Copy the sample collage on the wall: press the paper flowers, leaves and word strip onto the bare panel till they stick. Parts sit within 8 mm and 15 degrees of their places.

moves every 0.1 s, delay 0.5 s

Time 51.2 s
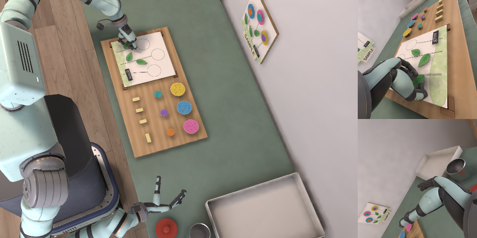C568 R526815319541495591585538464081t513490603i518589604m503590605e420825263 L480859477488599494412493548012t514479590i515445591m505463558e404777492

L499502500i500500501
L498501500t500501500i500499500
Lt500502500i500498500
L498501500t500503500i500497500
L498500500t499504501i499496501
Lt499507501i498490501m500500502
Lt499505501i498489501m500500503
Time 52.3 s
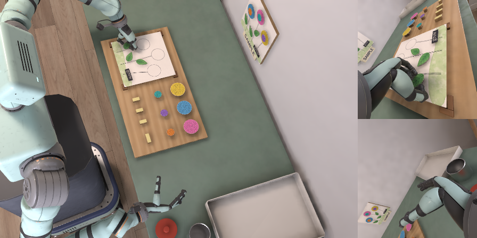C568 R525815319541495591585538464081t513490603i518589604m503590605e420826263 L480859477488599494412493548021t513485590i514439591m505463559e403778492

L500489499497500494500
L507489496495500493500i500503500
L513493492495500493500i501505500
L513497492497500494500i501505500
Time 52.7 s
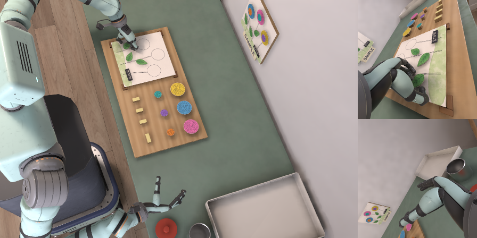C568 R525815319541495591585538464081t513490603i518589604m503590605e420826263 L480859477488599494412493548026t513487591i513432591m505463562e403777492

L509502494498500496500
L505504497
L501505499
L499504499500500499500
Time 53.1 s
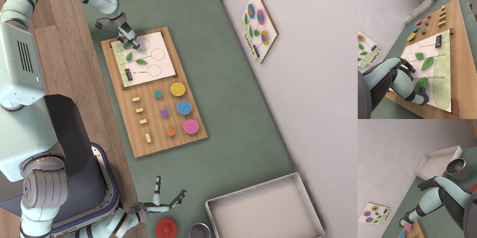C568 R525815319541495591585538464081t513490603i518589604m503590605e420826263 L484856475498599488412504548027t513487591i513431592m505464562e401779492

L499503499t501500500
hold
Lt501501500
hold
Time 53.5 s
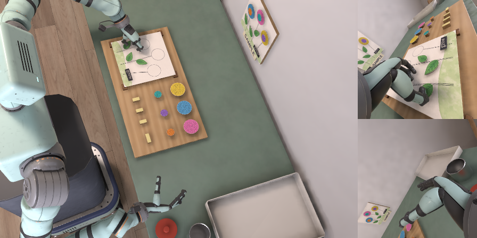C568 R526815319541495591585538464081t513490603i518589604m503590605e420826263 L487858474502599486412508548025t513487590i513434592m505463562e402782491

hold
L499495499t500501501
L500487497
L508475487
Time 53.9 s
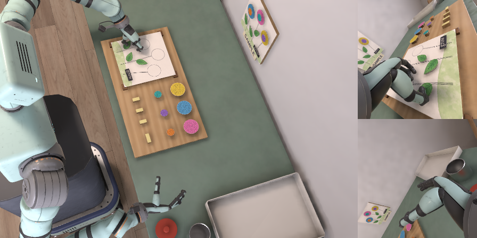C568 R525815319541495591585538464081t513490603i518589604m503590605e420826263 L487858474502599487412508548025t513486590i513434592m505463562e403783491

L514469479
L510478484
hold
hold
